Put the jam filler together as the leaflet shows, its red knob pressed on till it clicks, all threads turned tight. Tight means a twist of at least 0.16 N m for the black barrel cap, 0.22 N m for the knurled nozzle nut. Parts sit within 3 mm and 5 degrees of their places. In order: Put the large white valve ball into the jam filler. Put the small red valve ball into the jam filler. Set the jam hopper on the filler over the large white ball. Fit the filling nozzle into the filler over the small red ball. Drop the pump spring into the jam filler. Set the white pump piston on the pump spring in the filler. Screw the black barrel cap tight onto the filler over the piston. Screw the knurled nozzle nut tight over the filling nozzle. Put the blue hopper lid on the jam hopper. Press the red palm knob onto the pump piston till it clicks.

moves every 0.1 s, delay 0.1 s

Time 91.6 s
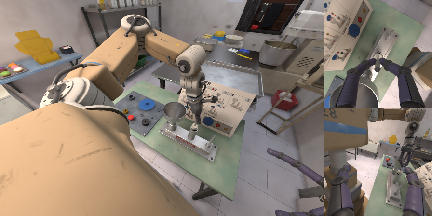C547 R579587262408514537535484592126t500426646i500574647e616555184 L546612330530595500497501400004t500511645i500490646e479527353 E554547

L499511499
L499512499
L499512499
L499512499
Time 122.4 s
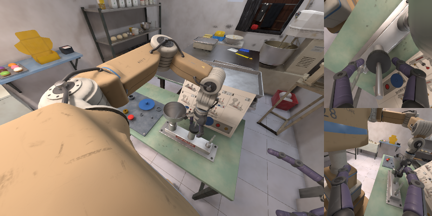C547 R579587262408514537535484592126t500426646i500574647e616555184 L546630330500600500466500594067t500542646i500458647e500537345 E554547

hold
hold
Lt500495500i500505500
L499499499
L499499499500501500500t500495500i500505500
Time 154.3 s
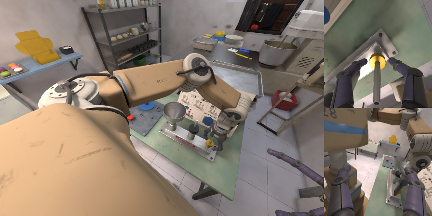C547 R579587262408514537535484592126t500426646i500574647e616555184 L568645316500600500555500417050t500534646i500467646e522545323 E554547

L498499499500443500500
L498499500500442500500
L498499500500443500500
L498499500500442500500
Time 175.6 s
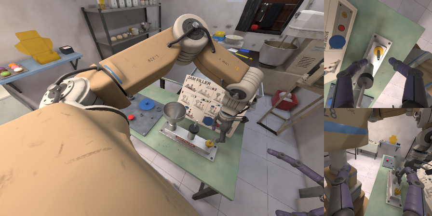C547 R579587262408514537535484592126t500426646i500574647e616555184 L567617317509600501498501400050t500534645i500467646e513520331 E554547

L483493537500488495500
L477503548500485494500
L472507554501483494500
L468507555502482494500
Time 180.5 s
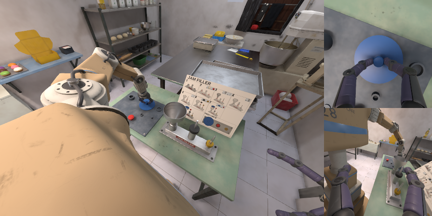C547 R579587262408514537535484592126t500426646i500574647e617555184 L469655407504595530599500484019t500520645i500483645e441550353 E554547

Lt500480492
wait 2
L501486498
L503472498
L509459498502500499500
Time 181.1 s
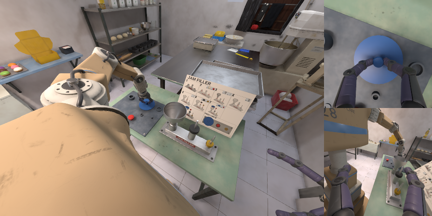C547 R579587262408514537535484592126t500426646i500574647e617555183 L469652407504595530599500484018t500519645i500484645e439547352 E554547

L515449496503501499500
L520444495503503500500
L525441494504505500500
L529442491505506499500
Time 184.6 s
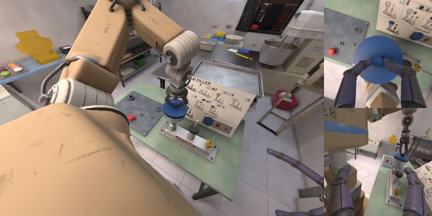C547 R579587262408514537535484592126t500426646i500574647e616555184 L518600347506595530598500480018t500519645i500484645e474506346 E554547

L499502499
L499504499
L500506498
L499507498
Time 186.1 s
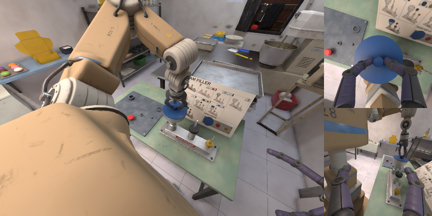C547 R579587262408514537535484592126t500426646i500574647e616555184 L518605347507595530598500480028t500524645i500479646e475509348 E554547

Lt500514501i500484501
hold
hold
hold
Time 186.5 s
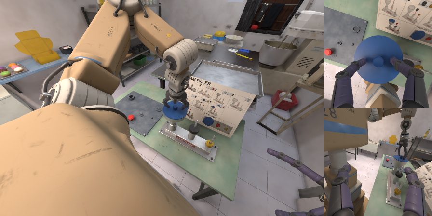C547 R579587262408514537535484592126t500426646i500574647e616555184 L518605347507595530598500480058t500538646i500463647e475509348 E554547

L499493500
L500482501e493489496
L500475507500501500500e487487496
L498476517500503500500e482492499
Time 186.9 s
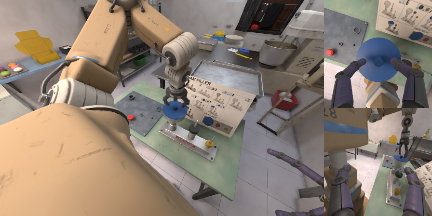C547 R579587262408514537535484592126t500426646i500574647e616555184 L518599348507595530598500479058t500538646i500463647e472506347 E554547

L496485528501504500500
L492500537502505499500
L488512545503507499500
L485521550505509499500e472534514
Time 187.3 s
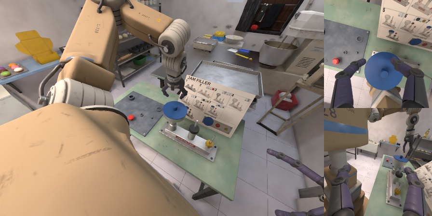C547 R579588262408514537535484592126t500426646i500574647e616555184 L516598364510595531596499471058t500538646i500463647e461510350 E554547

L480526549505509498500e464545514
L472528545505510498500e457549509
L462528538505509498500e451548501
L454526526505506498500e448541492
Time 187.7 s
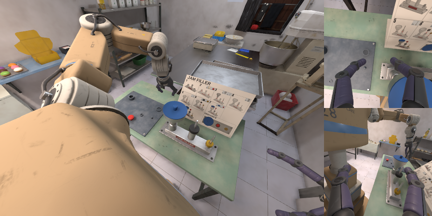C547 R579587262408514537535484592126t500426646i500574647e617555183 L505610383517592534591499458058t500538646i500463647e442530353 E554547

L446523515504501499500e446535485
L444518502502496500500
L442514492499492501500
L443509484497488501500
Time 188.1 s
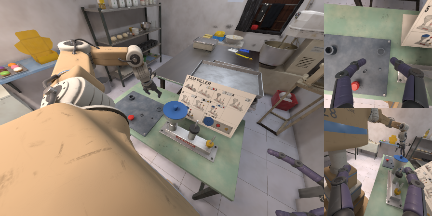C547 R579587262408514537535484592126t500426646i500574647e617555184 L480619386516592537592500462058t500538646i500463647e420543343 E554547

L445509479496485501500
L445513477496483502500e470505474
L449520477496482502500e477498477
L455528477496481501500
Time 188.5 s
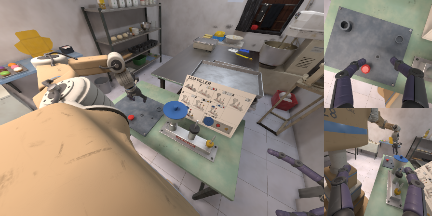C547 R579587262408514537535484592126t500426646i500574647e617555184 L457626377505594534599500485058t500538646i500463647e406547331 E554547

L464535479497482500500
L473540483498484500500
L484537488499489500500
L493529494500495500500
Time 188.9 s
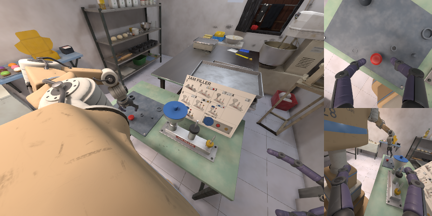C547 R580587263408514537535484592126t500426646i500574647e617555184 L445643370498595531600500508058t500538646i500463647e404548327 E554547

L498517497500498500500
L500507498
hold
hold
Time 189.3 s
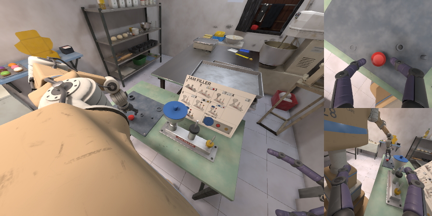C547 R579587263408514537535484592126t500426646i500574647e617555184 L444648369497595531599500510058t500538646i500463647e405548329 E554547

hold
hold
hold
L500508499e510495511
L501517500e517493519
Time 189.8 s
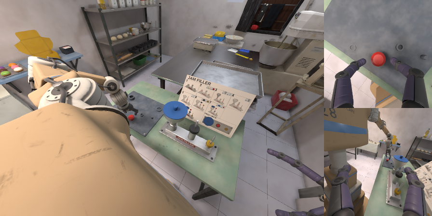C547 R579587263408514537535484592126t500426646i500574647e617555184 L444650370497595531599500510058t500538646i500463647e407547331 E554547

L501518499e518495519
L500515499e516496516
L499508498e510499509
Le504500503
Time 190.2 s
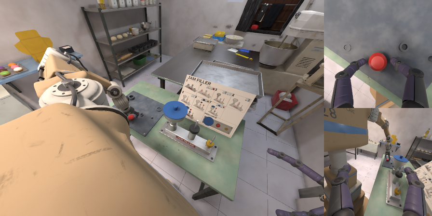C547 R579587262408514537535484592126t500426646i500574647e617555184 L444656369497595530599500510058t500538646i500463647e412545337 E554547

hold
hold
Lt500495500i500505500
hold
Lt500495500i500505500
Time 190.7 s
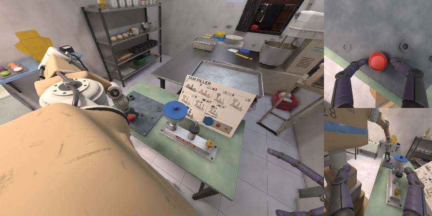C547 R579587263408514537535484592126t500426646i500574647e617555184 L444656369497595531599500510054t500536646i500465647e412545337 E554547

Lt500495500i500505500
Lt500495500i500505500
Lt500495500i500505500
Lt500495500i500505500
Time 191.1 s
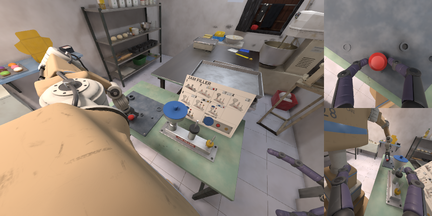C547 R579587263408514537535484592126t500426646i500574647e617555184 L444656369497595531599500510043t500530646i500470647e412545337 E554547

Lt500499500i500502500
Lt500484495i500524492
Lt500469486i500544477
Lt500459477i500555463
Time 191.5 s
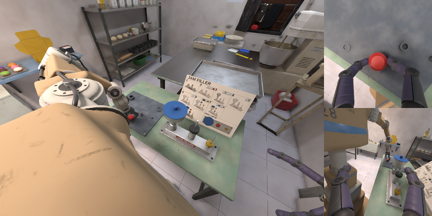C547 R579587263408514537535484592126t500426646i500574647e617555184 L444656369497595531599500510038t500527646i500473646e412545337 E554547

Lt500460478i500554464
Lt500460479i500555464
Lt500461479
hold
L500496499500501501500
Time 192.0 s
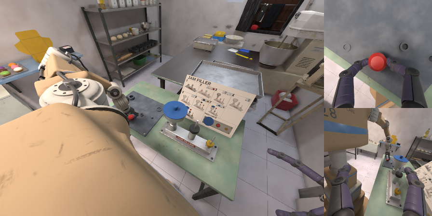C547 R579587263408514537535484592126t500426646i500574647e617555184 L444656369497595531599500510036t500525645i500473646e412545337 E554547

L500486499500503501500
L501474500500506500500
L504464503500513500500
L508457507500520500500
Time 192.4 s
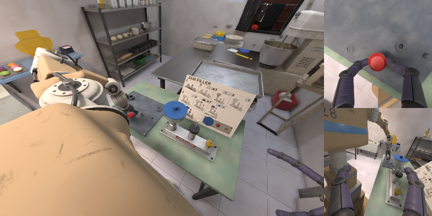C547 R579587262408514537535484592126t500426646i500574647e617555184 L445647370500595531600500499036t500525645i500473646e407543331 E554547

L515452512500522500500
L522451516500523500500
L535457517500521500500
L547465515501517500500
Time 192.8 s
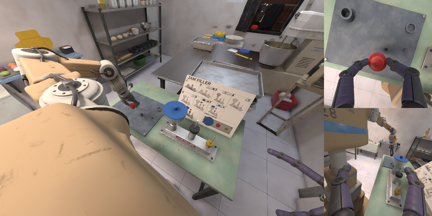C547 R580587263408514537535484592126t500426646i500574647e617555185 L455627377510595529594500467036t500525645i500473646e406540330 E554547

L556476513503515499500
L560484512504514498500
L559486510503513498500
L561483507503513498500
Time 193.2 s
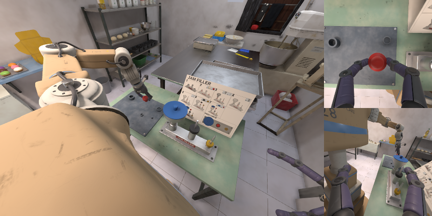C547 R579587262408514537535484592126t500426646i500574647e617555184 L481619383518594530585500448036t500525645i500473646e419541343 E554547

L558480501503514498500
Re500499502 L557475495503515498500e538494519
L552471485501516499500
L549468476500516500500
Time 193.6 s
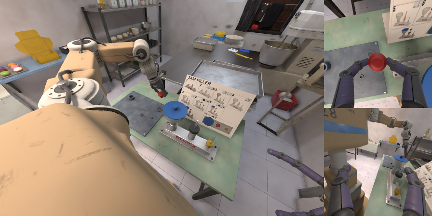C547 R579587262408514537535484592126t500426646i500574647e617555184 L505610382527592528571500430036t500525645i500473646e435539351 E554547

L544469466498515501500e540484510
L540469459497514502500e539474507
L535470454498513503500e538466503
L531472452498512503500e538461497
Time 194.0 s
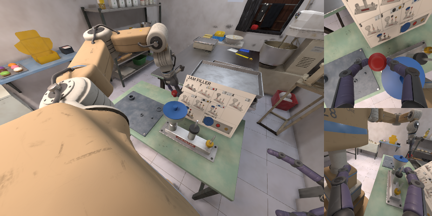C547 R579588262408514537535484592126t500426646i500574647e617555184 L523597365529594519555500416036t500525645i500473646e451529354 E554547

L531474450498510503500e539456492
L530476450498508503500e540457487
L530478451498507502500e540461483
L529484454499506501500e538472483
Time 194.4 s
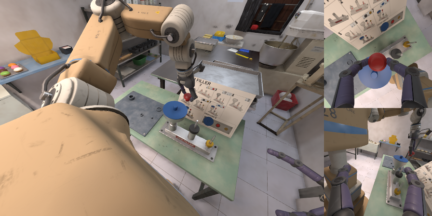C547 R579587262408514537535484592126t500426646i500574647e616555184 L537587345527595514544501410036t500525645i500473646e467510349 E554547

L526495462499504500500e535487488
L520510471499503499500e530500493
L511525479
L503535485500502499500
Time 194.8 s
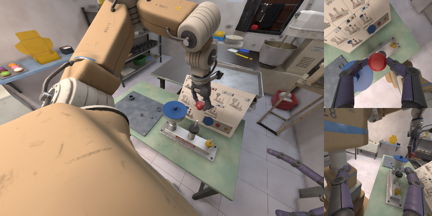C547 R579587263408514537535484592126t500426646i500574647e616555184 L546591332528595512539500408036t500525645i500473646e481508346 E554547

L499533492
L498526496
L498514499
hold
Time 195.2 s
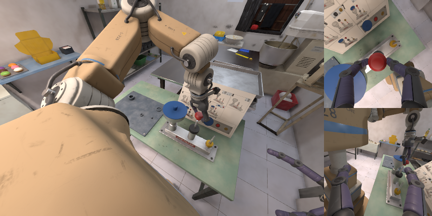C547 R579587262408514537535484592126t500426646i500574647e616555184 L546603330528595512538500408036t500525645i500473646e485515347 E554547

L499499499
hold
hold
L499500499
L498502499500499501500
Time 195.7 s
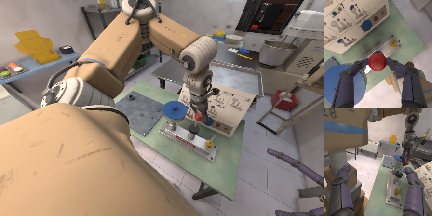C547 R579587262408514537535484592126t500426646i500574647e616555184 L546603330529595512538500408036t500525645i500473646e485515348 E554547

L498506499
L499508499500500500500
L499509499
L498509499
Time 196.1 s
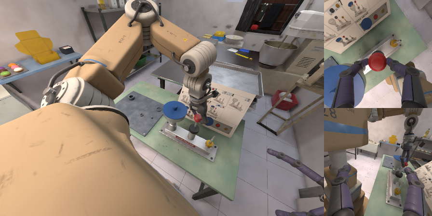C547 R579587262408514537535484592126t500426646i500574647e616555184 L546607329528595512539500408036t500525645i500473646e486517348 E554547

L499505499
hold
hold
L499501499
L499503500
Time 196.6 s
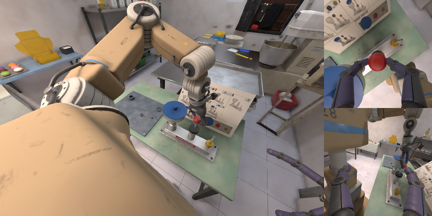C547 R579587262408514537535484592126t500426646i500574647e616555184 L546609329528595512539500408036t500525645i500473646e486519348 E554547

L499504500
L499506500
L500508500t500462480
L499509500
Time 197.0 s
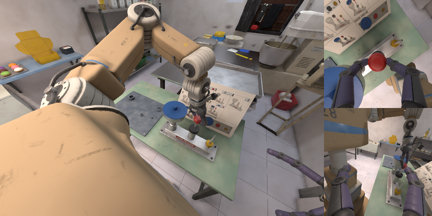C547 R579587263408514537535484592126t500426646i500574647e617555185 L547609330528595512539500408035t500525644i500472646e487519349 E554547

L499511500
L499513500
hold
hold
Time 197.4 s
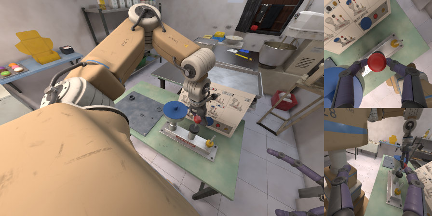C547 R580587263408514537535484592126t500426646i500574647e617555185 L547610330529595513539500408035t500524644i500472645e488520349 E554547

L498505500
L497498500
L498492500
L498487499
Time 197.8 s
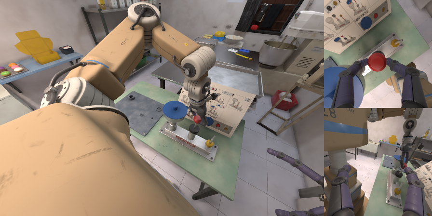C547 R579587263408514537535484592126t500426646i500574647e616555184 L546608330528595512539500408036t500525644i500472646e486518348 E554547

L497483498
L498484498
L499488498
L500492499
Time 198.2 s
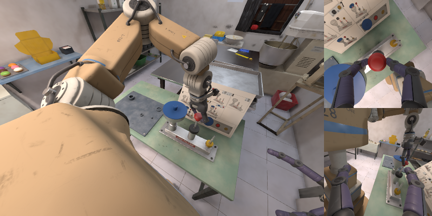C547 R579587262408514537535484592126t500426646i500574647e616555184 L546603329528595512539500408036t500525644i500472646e485515348 E554547

L499494500
L499495499
L499496499
Lt500461479i500555464
hold
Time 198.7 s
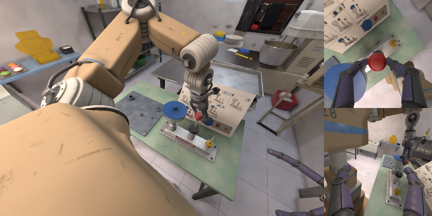C547 R579587262408514537535484592126t500426646i500574647e616555184 L546602329528595512539500408036t500525645i500472646e484515347 E554547

L499496499
L499497499
L499501499
L499506499
L498511499
L499512499
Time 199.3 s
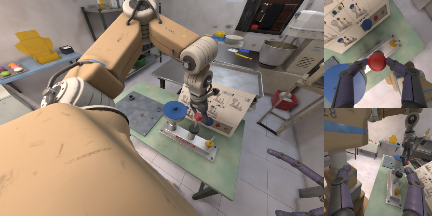C547 R579587262408514537535484592126t500426646i500574647e616555184 L546605330528595512539500408036t500525645i500472646e485517348 E554547

L499510499
L499508499
hold
hold
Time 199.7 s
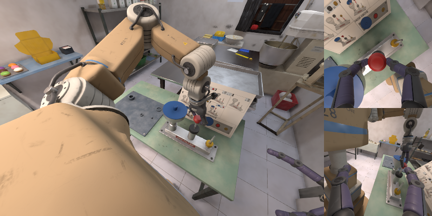C547 R579587262408514537535484592126t500426646i500574647e616555184 L546609329528595512539500408036t500525645i500472646e486519348 E554547

hold
L499499499t500479492i500533487
Lt500500499i500501500
Lt500502500i500498500
Lt500504500i500497500
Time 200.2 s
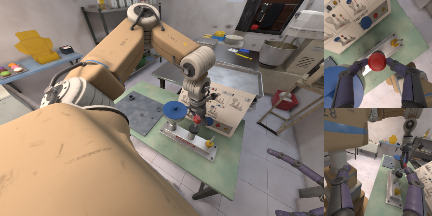C547 R579587262408514537535484592126t500426646i500574647e616555184 L546609330528595512539500408040t500527645i500470646e486519348 E554547

Lt500510501i500491500
Lt500515501i500487500
Lt500512501i500490500
Li500495500
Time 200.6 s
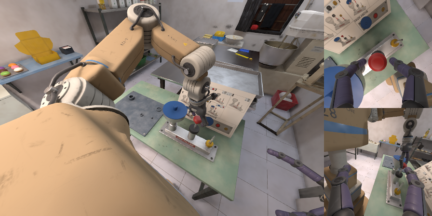C547 R579587262408514537535484592126t500426646i500574647e616555184 L546609329528595512539500408064t500540646i500460646e486519348 E554547

Lt500501500
hold
L499493499
L499484499
L496474498
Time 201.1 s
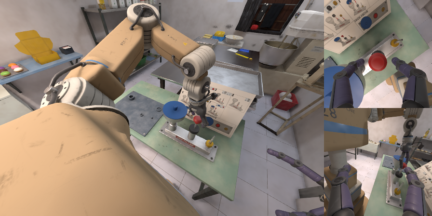C547 R579587262408514537535484592126t500426646i500574647e616555184 L546607329528595512539500408066t500542646i500459646e485517348 E554547

L492466496
L486465492
L479468488
L477476487
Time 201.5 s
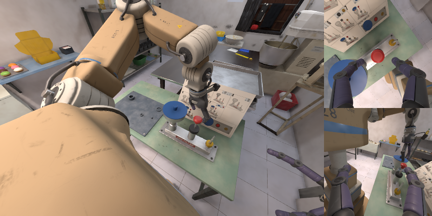C547 R579587262408514537535484592126t500426646i500574647e616555184 L542594327528595512539500408066t500541646i500459646e479509347 E554547

L480483489
L487490493
hold
hold
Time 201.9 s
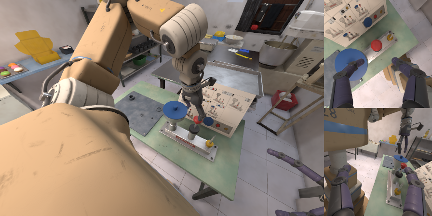C547 R579587263408514537535484592126t500426646i500574647e617555184 L535588324528595512539500408066t500541646i500459646e475506346 E554547

hold
hold
hold
hold
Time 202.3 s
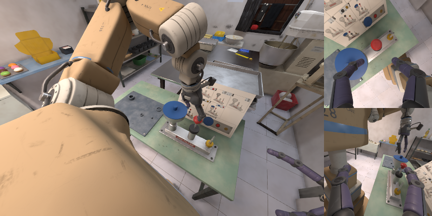C547 R579587262408514537535484592126t500426646i500574647e616555184 L535588324528595512539500408066t500541646i500459646e475506346 E554547

hold
hold
hold
hold
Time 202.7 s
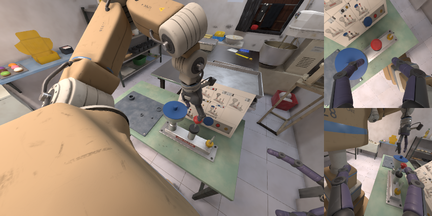C547 R579587262408514537535484592126t500426646i500574647e616555184 L535588324528595512539500408066t500541646i500459646e475506346 E554547

hold
hold
hold
hold
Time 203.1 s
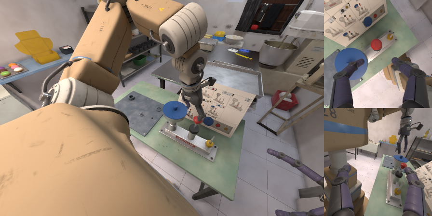C547 R579587262408514537535484592126t500426646i500574647e616555184 L535588324528595512539500408066t500541646i500459646e475506346 E554547

done
